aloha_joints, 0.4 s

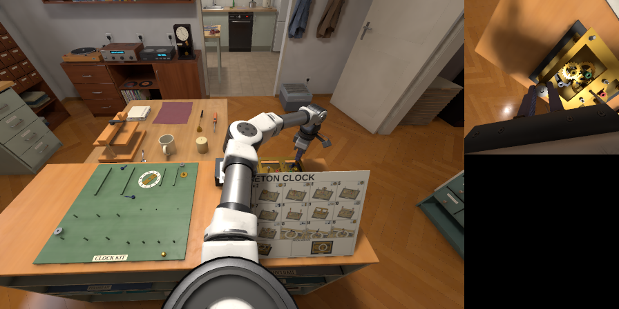R joints 1 92 103 60 81 80 67, 811 -326 75, 0 0 -100, -81 59 0, 22. Torso joints 669. Base. Camera 251 -2 662, 70 -2 -71, -3 -100 0
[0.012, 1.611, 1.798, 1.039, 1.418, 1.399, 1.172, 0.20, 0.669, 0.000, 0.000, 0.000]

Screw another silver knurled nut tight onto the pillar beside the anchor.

[0.006, 1.610, 1.792, 1.046, 1.431, 1.397, 1.347, 0.00, 0.669, 0.000, 0.000, 0.000]
